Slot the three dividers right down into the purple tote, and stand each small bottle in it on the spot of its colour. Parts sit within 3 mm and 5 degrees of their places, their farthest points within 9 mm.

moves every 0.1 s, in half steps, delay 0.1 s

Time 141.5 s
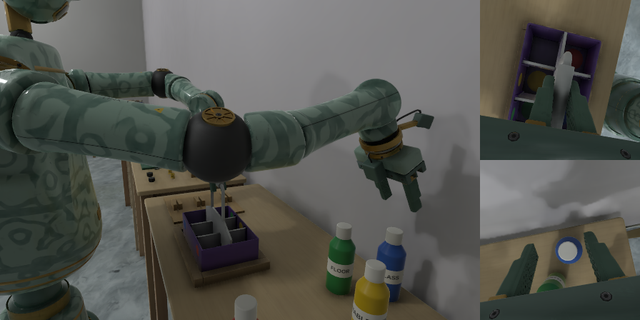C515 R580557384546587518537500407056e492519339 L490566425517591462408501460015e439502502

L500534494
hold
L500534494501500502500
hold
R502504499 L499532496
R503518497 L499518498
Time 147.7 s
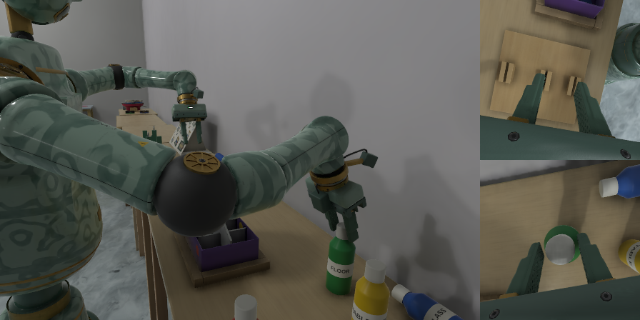C515 R555576387534593517542501409030e487530326 L464550496516591462408500461036e387496538

hold
hold
R500498500498500500494
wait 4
R498498500500500500500
hold
hold
R498478501
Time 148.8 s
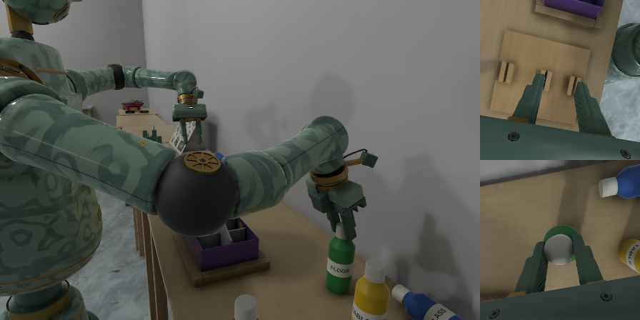C515 R555576388534593517542501409030e487530326 L464550496516591462408500461036e387496538

R492458506
R473446526500496498500
R449448547500492498500
R435450564500492500500
R428456573502492500500
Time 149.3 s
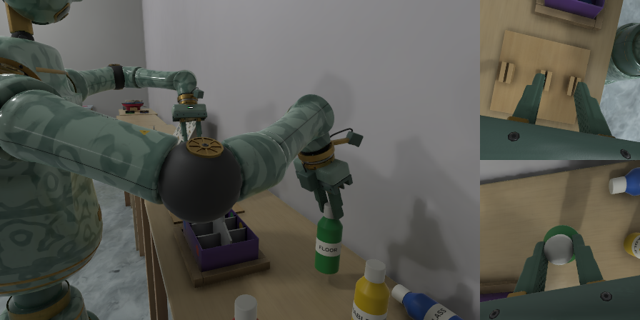C515 R546565396533593517546500411030e489525328 L464550496516591462408500461036e387496538

R426460574502490499500e511476521
R424462574500488498500e512474528
R420464573500490500500e513478538
R420468575502490500500e513474540
R420472575502490500500e512472544
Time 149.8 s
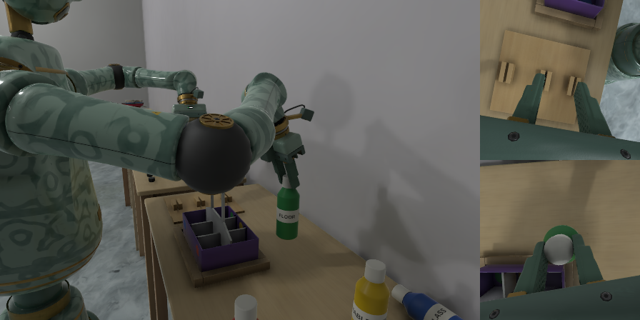C515 R526556416531593521554501416030e492519336 L464550496516591462408500461036e387496538

R420474575500490500500e511474556
R418478572500490500500e508470558
R419478570502490500500e506472559
R416480572500490500500e502478566
R417482568500490498500e499482572
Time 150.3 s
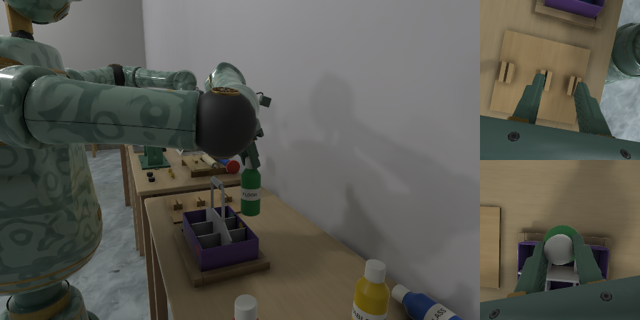C515 R504551435529593523561501421030e494512352 L464550496516591462408500461036e387496538

R421480561502490499500e496474559
R429490546500492500500e494476550
R452504525500494500500e497492530
R476520504e500510508
R495516497e500510498
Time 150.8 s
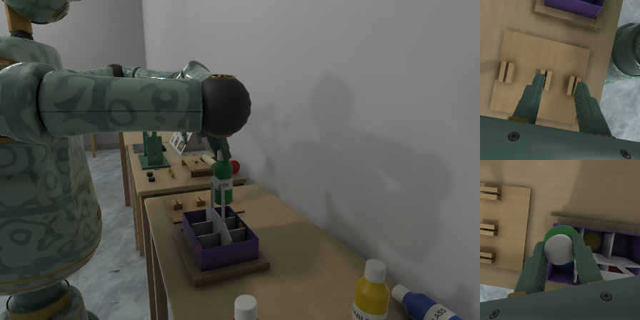C515 R489552446527593525566501425030e493509363 L464550496516591462408500461036e387496538

hold
hold
hold
R497512495
R496528493502500499500
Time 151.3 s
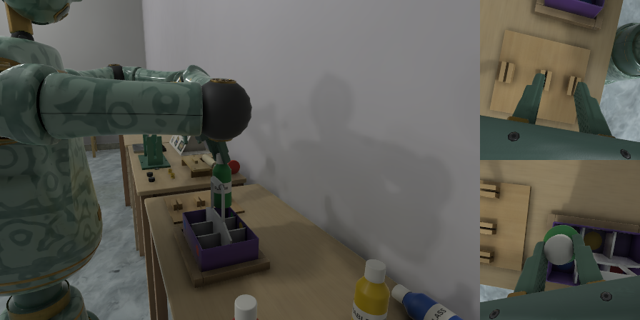C515 R489554445527593525566501425030e493510363 L464550496516591462408500461036e387496538

R496544493e500516490
R497552497e500516494
R496560499e497528497
R496562499e498524500
R498548500e500508502
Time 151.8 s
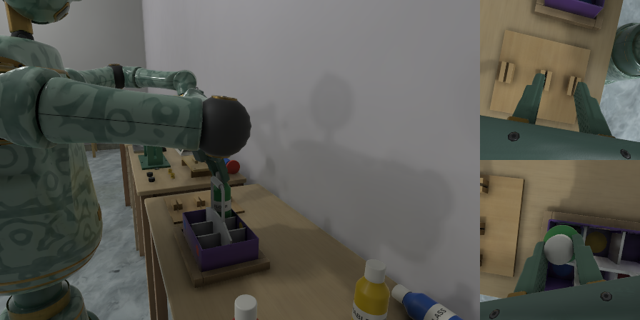C515 R488569445528592526566501425030e492517361 L464550496516591462408500461036e387496538

R499532498e500504502
R499512498
hold
hold
R498498500
R498502500500500500514
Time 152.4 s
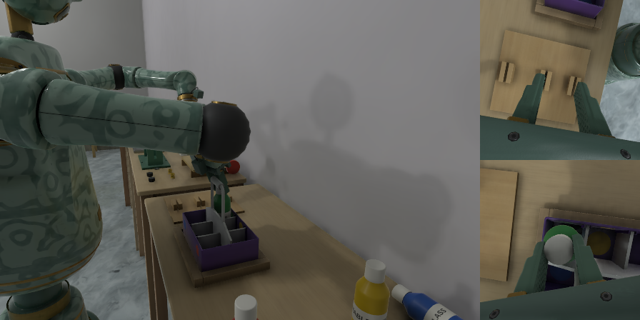C515 R488574445528593526566501425030e492518361 L464550496516591462408500461036e387496538

R498502500
hold
hold
R500498498
R500482498
R500462498
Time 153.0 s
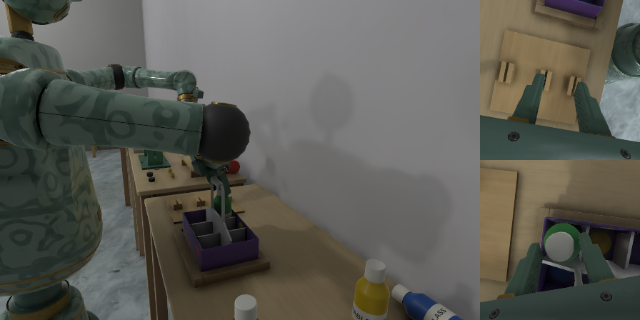C515 R488574445528593526566501425044e492517361 L464550496516591462408500461036e387496538

R508442494500502500500
R518436484500504502512
R539452458499508504500
R556478432497512505500
R564492417497514505500
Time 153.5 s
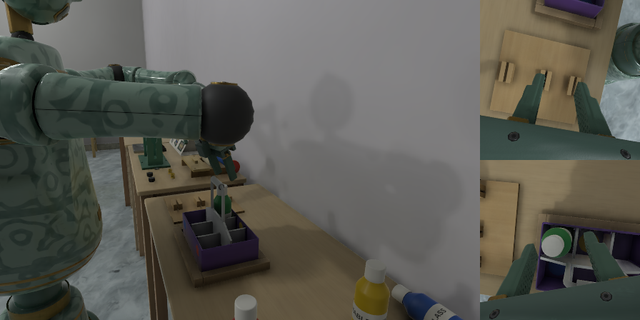C515 R495561438527593524563502422056e494510352 L464550496516591462408500461036e387496538

R565496413497514505500
R564498415497514505500
R562498417497514505500
R563498415497514503500
R563498415497514503500
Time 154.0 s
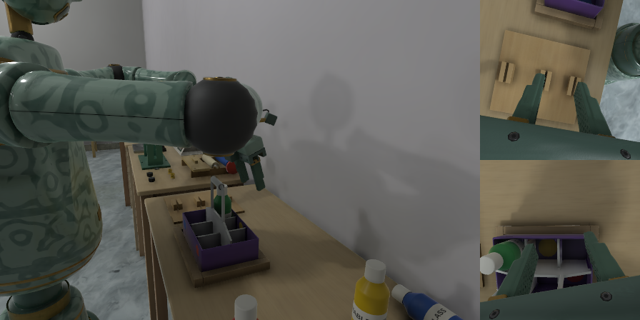C515 R512561416525595518552503415056e492509332 L464550496516591462408500461036e387496538

R563498415497514505500
R562496417497514505500
R563496415497514505500
R563498415497514505500
R563498415497512503500
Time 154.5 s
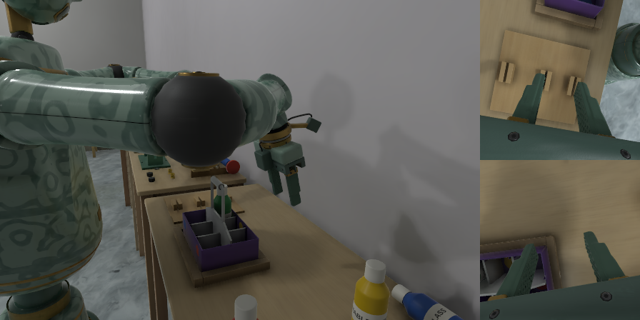C515 R529560393522597513541503409056e488508319 L464550496516591462408500461036e387496538

R563498415497512503500
R560498416497514505500
R563496415497514505500
R560496416497514503500
R556498415495514503500
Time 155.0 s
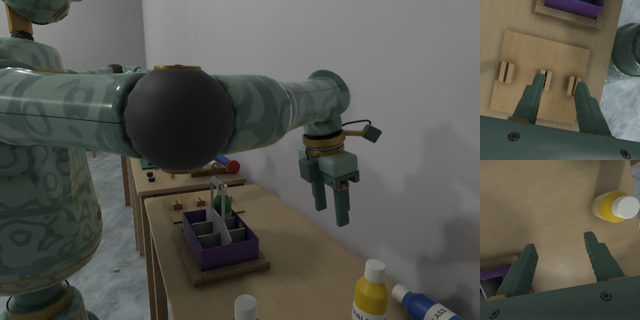C515 R546560370519598508529503404056e485507314 L464550496516591462408500461036e387496538

R547502419495514505500
R536506429497512503500
R519516455
R504524483
R499518498
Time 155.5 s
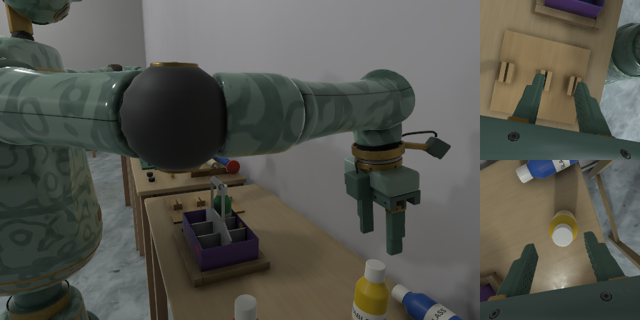C515 R556562353517598505520501402056e485508313 L464550496516591462408500461036e387496538

hold
hold
hold
R498514501
R497530503500500502500
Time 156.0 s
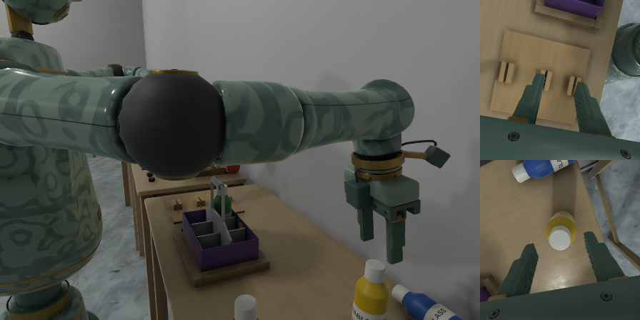C515 R556564353517598505520501402056e485509313 L464550496516591462408500461036e387496538

R497542503
R500546502
R500540500
R498528500
R498514500
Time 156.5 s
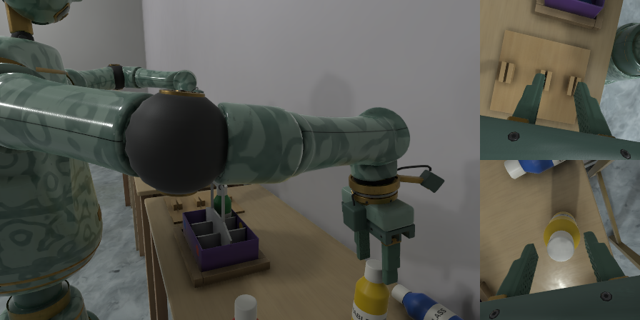C515 R555575354516599504520501402056e485513314 L464550496516591462408500461036e387496538

hold
hold
R498500500498500500469
hold
hold
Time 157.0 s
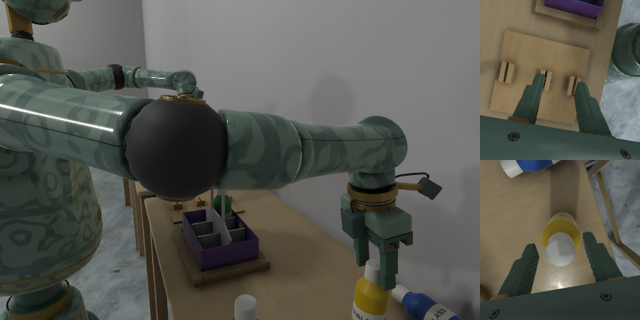C515 R555576354516599504520500402029e485514314 L464550496516591462408500461036e387496538

hold
hold
R500498500500500500494
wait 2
R498480501
R494462507
R480448530
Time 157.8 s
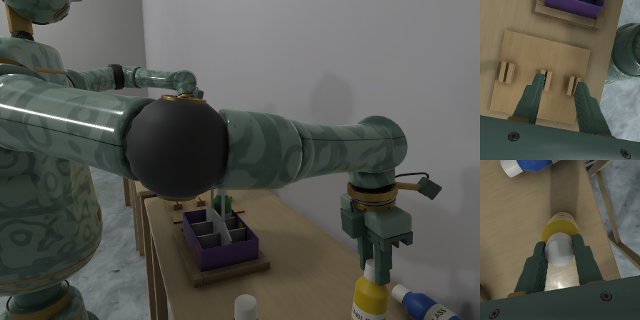C515 R555573354516599503520500402029e485512314 L464550496516591462408500461036e387496538

R459448556502498499500
R449452574502496499500
R445458581500494500500
R442464584500494500500
R442464584502494500500
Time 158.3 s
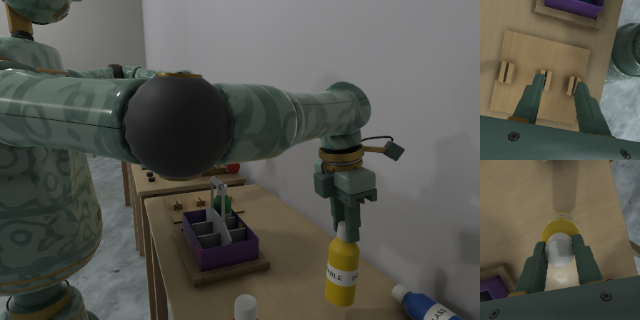C515 R544563370516599504523500403029e486508316 L464550496516591462408500461036e387496538

R439466586502494500500
R438468583500494500500
R437472585500494500500
R437474585502494500500
R436476583
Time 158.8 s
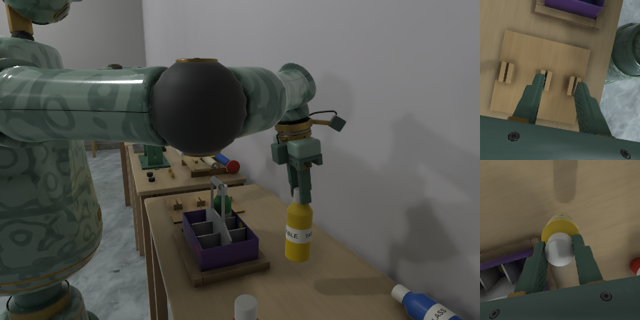C515 R528556393515599505528500404029e490505326 L464550496516591462408500461036e387496538

R434478583500496500500
R434480583500494500500
R434482583502494500500
R434482583502494500500
R435482579500494500500
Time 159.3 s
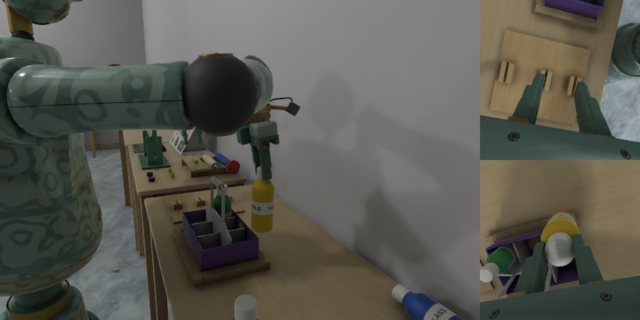C515 R511552415515599506533501406029e494502342 L464550496516591462408500461036e387496538

R435488570500494498500
R441496553
R462510528500498500500
R482520506
R493514496
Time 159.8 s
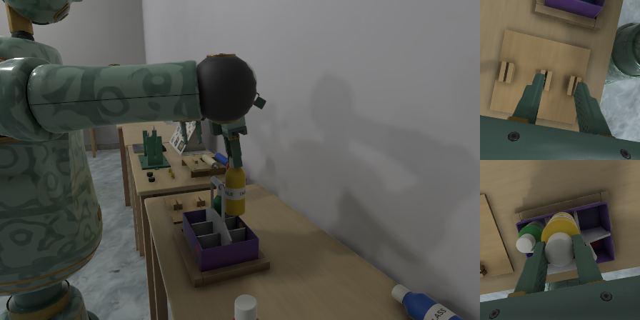C515 R497552429515599507536501407029e494503354 L464550496516591462408500461036e387496538

hold
R498496500
hold
hold
hold
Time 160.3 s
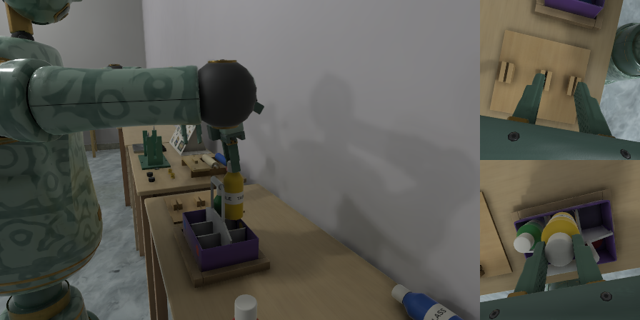C515 R497554429515599507536501407029e494503354 L464550496516591462408500461036e387496538

R493510496502500500500
R485524492
R487542493500498500500
R493552496
R494560499
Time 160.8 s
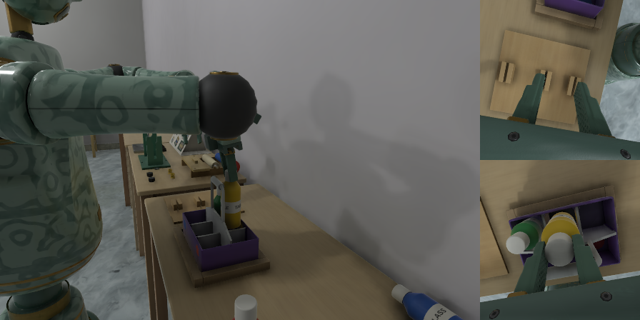C515 R495563428515599507537502407029e494509352 L464550496516591462408500461036e387496538

R496560499
R496548499
R498530500
R498514500
hold
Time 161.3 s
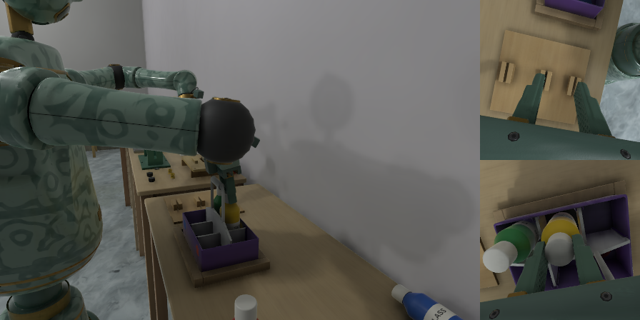C515 R494575428514599507537501407029e493516352 L464550496516591462408500461036e387496538

hold
hold
R498496500
R500502500500500500514
hold
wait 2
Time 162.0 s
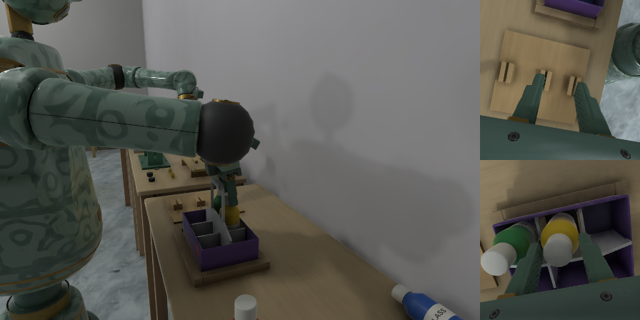C515 R495575428514599507537501407043e493517353 L464550496516591462408500461036e387496538

R498498500
R498480500
R501458496
R514444479500502500500
R527444459500506500500
R541462436500510498500
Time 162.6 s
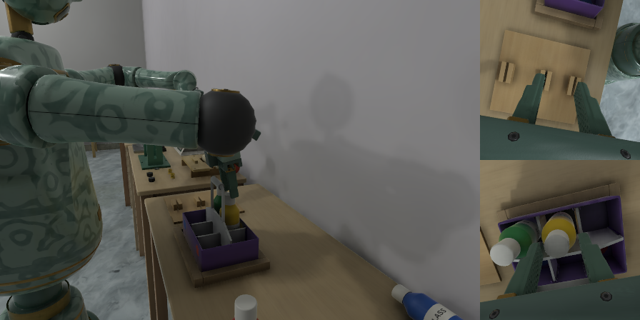C515 R497566425515599507536502407043e494510348 L464550496516591462408500461036e387496538

R552480414500512498500
R554490400500512498500
R546492396500512500513
R533494393498512500500
R525494391499512498500
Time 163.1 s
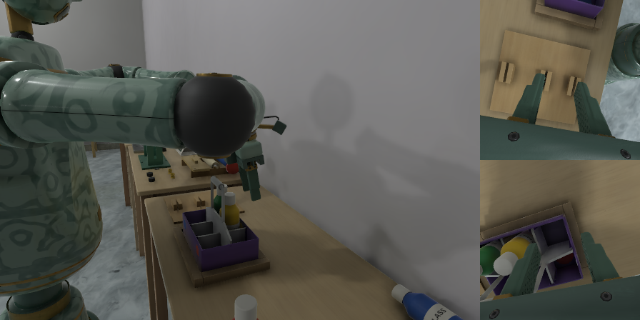C515 R509561401517598506525502403056e490508324 L464550496516591462408500461036e387496538

R517496389499512498500
R511498389499514498500
R508498386499514498500
R501498387498512500500
R493496387498512500500
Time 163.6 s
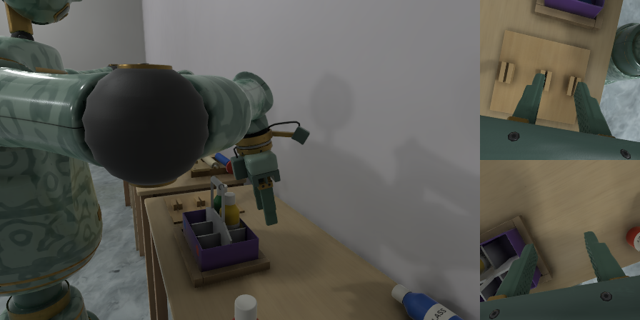C515 R513561371520598504514501401056e476507299 L464550496516591462408500461036e387496538

R484496391500512498500
R473496392500514498500
R462496396498514500500
R458496405498512500500
R461502416498510500500
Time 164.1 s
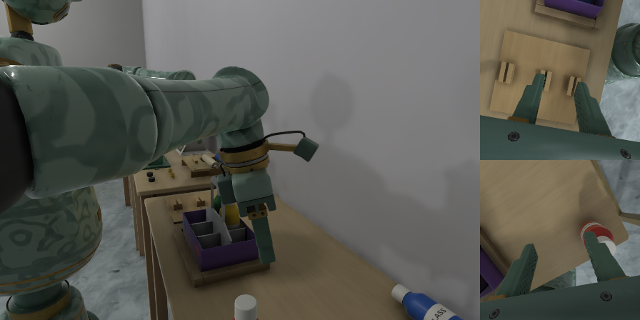C515 R506560343521598501502501400056e453507280 L464550496516591462408500461036e387496538

R472514446
R485524476500502500500
R497518495500502500500
R500506500
hold
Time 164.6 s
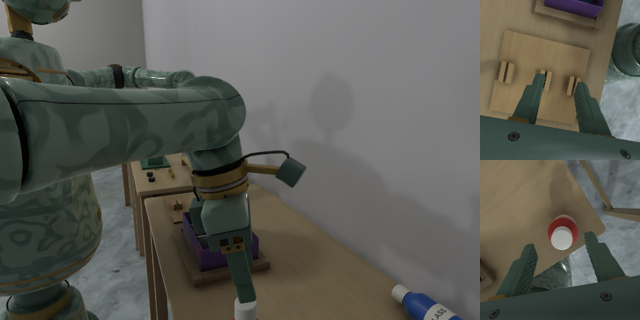C515 R502563333522598500498501400056e445506277 L464550496516591462408500461036e387496538

hold
R500516498
R500534498
R499544498
R498544500
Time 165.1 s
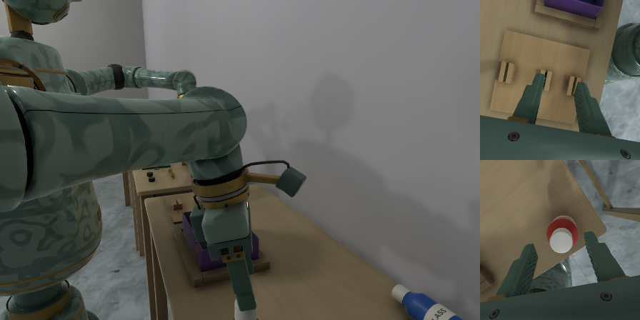C515 R502568333522598500498500400056e445507277 L464550496516591462408500461036e387496538

R498540500
R500530500
R500516500500500498500
hold
hold
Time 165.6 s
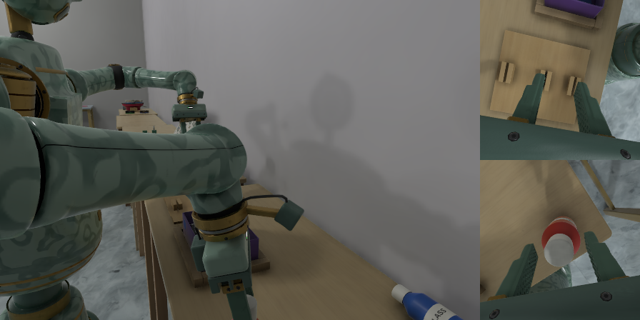C515 R501576333522597500498501400056e446507277 L464550496516591462408500461036e387496538

R498498500500500500468
hold
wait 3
R500498500500500500494
hold
hold
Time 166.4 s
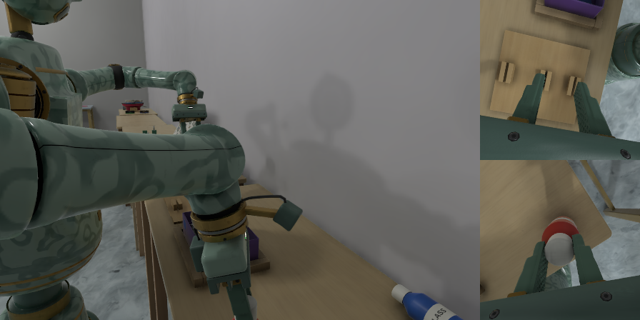C515 R501576333522598500498500400030e446507277 L464550496516591462408500461036e387496538

R500480502
R498462510500498500500
R495452538500494498500
R489452567500490498500
R486456591500486500500 L500500502
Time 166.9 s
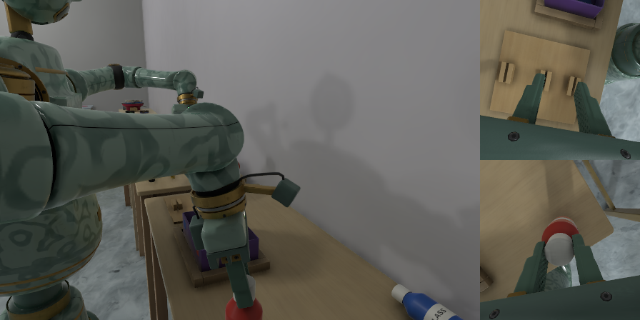C515 R500568340522597501502500400030e450507279 L464550496516591462408500461036e387496538

R481464600502484500500
R479468602502484499500e575494547
R477468601502484499500
R475468601500484500500
R471470600502484500500
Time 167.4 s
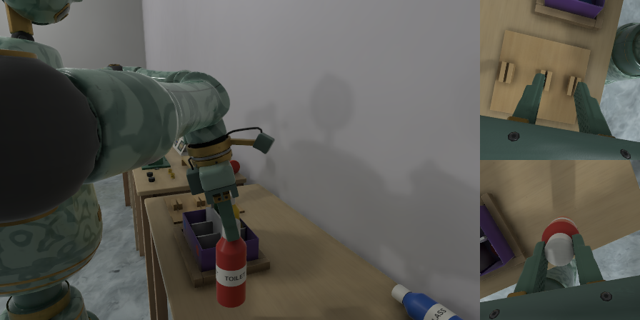C515 R495560366521598504516501401030e470506293 L464550496516591462408500461036e387496538

R469468599502484500500
R469468599502484499500
R470468598500484498500
R468470597502484500500
R469474591502486500500
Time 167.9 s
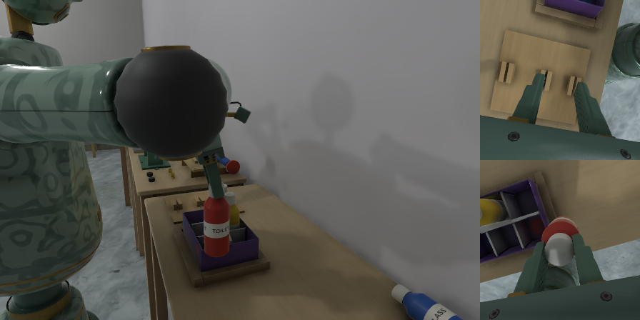C515 R486552396520598508532502405030e487503318 L464550496516591462408500461036e387496538

R474484578502488500500
R486502548500492498500
R497516520
R503514503
R502504499
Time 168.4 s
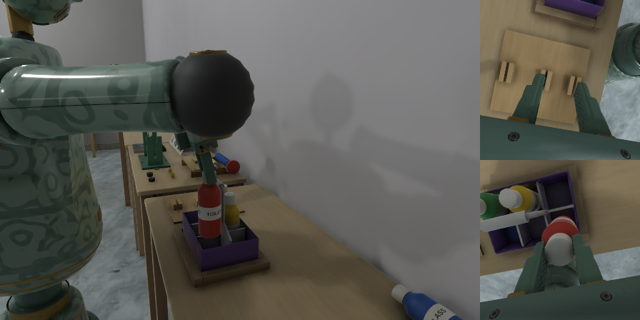C515 R484553405520598509536501407030e492503330 L464550496516591462408500461036e387496538

hold
hold
R500510502
R503528505498498500500
R503544505
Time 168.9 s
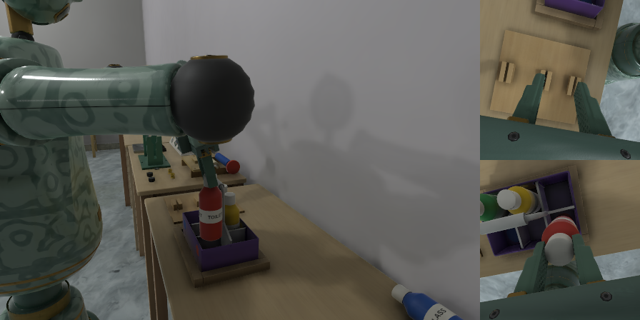C515 R484557405520598509537501407030e492505331 L464550496516591462408500461036e387496538

R501552504
R498560501
R496560499
R499546498
R498530500
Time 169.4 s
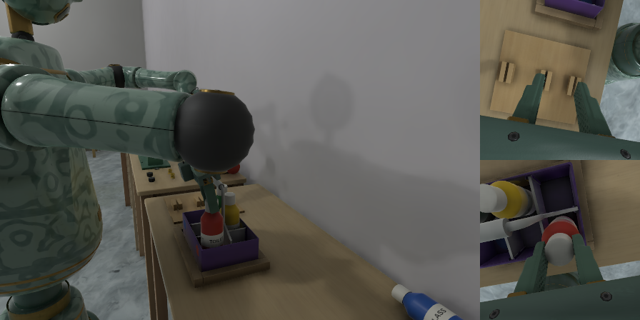C515 R484572406520598509537501407030e492514331 L464550496516591462408500461036e387496538

R498512500
hold
hold
R499500498
R500506498500500500514
hold
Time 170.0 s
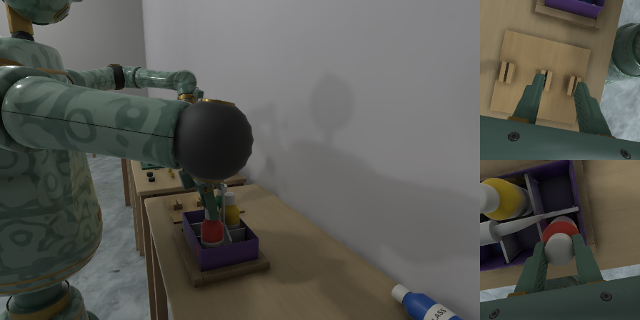C515 R484575406520598509537501407035e491516331 L464550496516591462408500461036e387496538

hold
R498500500
R498496500
R498480500
R500460498
R508446485498496501500
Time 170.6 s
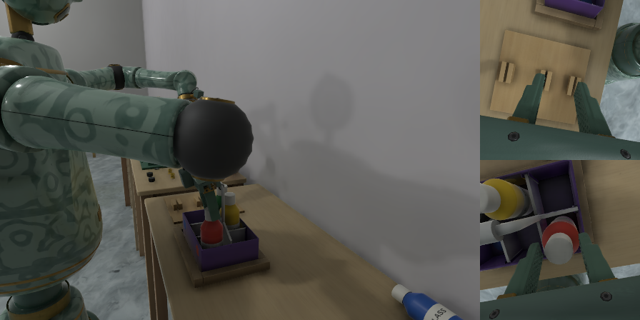C515 R485571405520598509537501407044e492513331 L464550496516591462408500461036e387496538

R519442466493492504500
R536462437485484509500
R548484415481478512532
R553494402478474513500
R552496400479474511500
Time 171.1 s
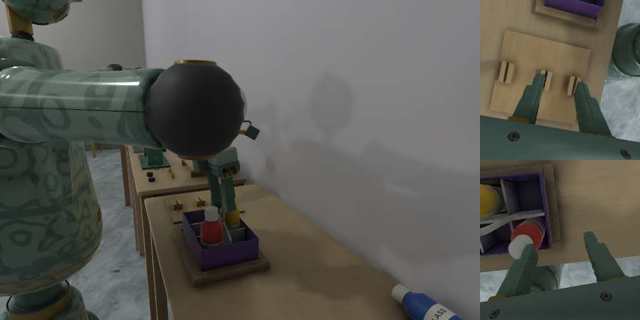C515 R495563388511599499552493415076e487505317 L464550496516591462408500461036e387496538

R548498399477474511500
R548500397477474511500
R546502396476474513500
R545504396477476511500
R539504402479476509500
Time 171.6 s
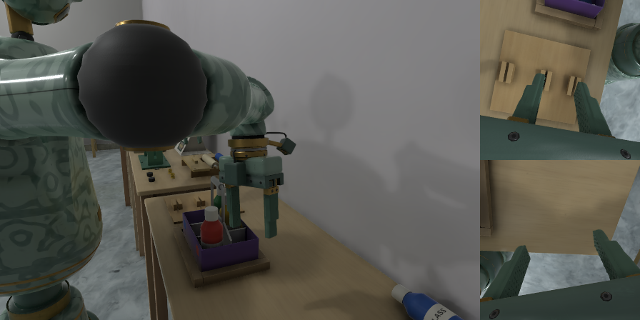C515 R507563361503598481572485432076e480500305 L464550496516591462408500461036e387496538

R533506409481478510500
R525506434484484506500
R517504457489490503500
R508500477493494502500
hold
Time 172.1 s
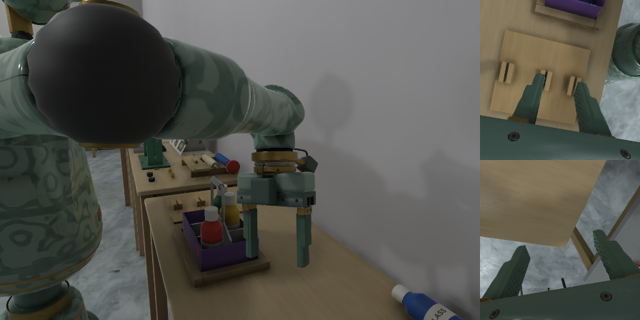C515 R513565345500596471581483444076e476499301 L464550496516591462408500461036e387496538

hold
hold
hold
B500500501
B500496508
B499490521
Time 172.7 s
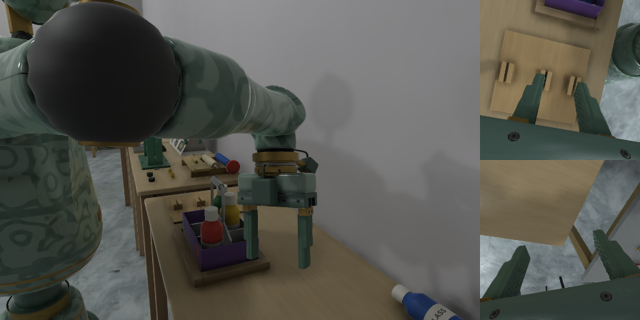C515 R513565346500595470581482445076e478499301 L463550496516591462408500460036e386496538

B499484536
B499478549
B500472559
B500469567
B500467571
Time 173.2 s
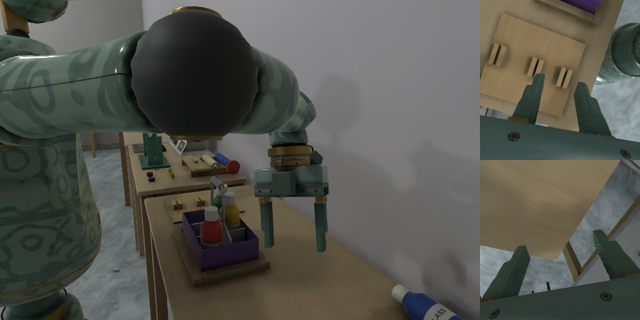C515 R525564358506595471590482459076e499499309 L450550498522591465416500446036e365496525

R500500500 B500466573
B500468571
B499471564
B499475555
B499480544
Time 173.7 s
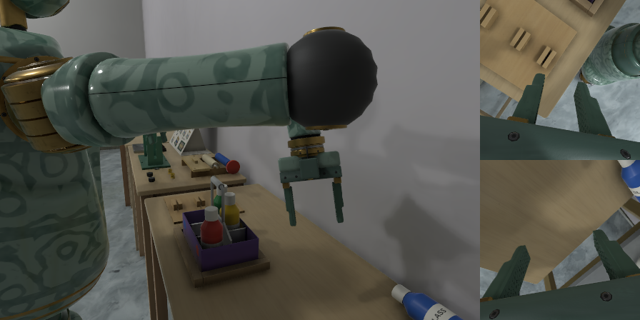C515 R538565381513595473597482483076e525499327 L430550497530591472433500426036e341496502

B500487529
B500493514
hold
hold
hold
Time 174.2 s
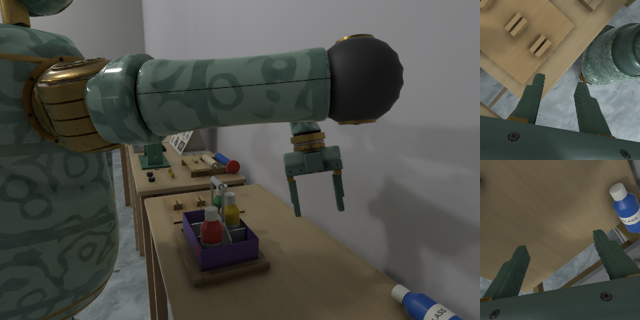C515 R541565388515595474598482491076e530499331 L425550496532591475438500421036e337496496

hold
hold
R512504493496496499500
R529512484492492500500
R548520475485486500500
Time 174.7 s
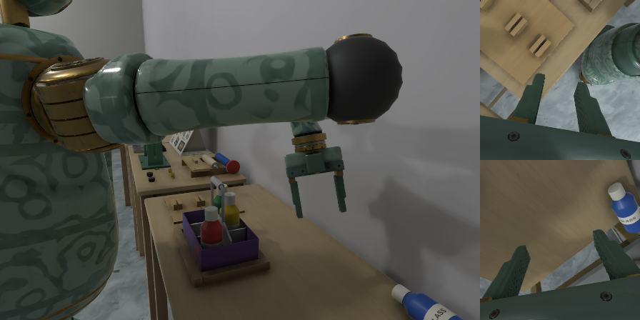C515 R544566386516595472598482494076e530499331 L425550496532591475438500421036e337496496

R564526466481480501500
R573528463479478501500
R580530460478476499500
R582532461478476499500
R582532459477476501500
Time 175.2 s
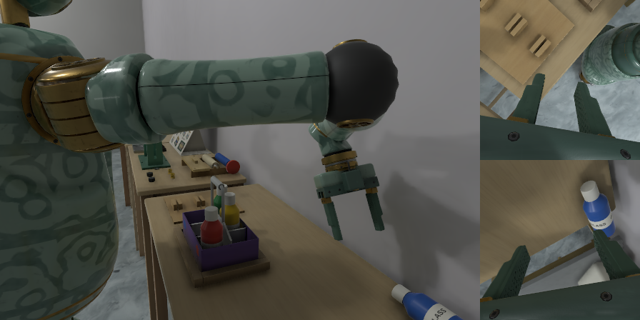C515 R563574376522588458597484517076e531500335 L425550496532591475438500421036e337496496

R582532461475474500500
R580532462478476499500
R568534466482480498500
R552538472486484499500
R532536481492490500500
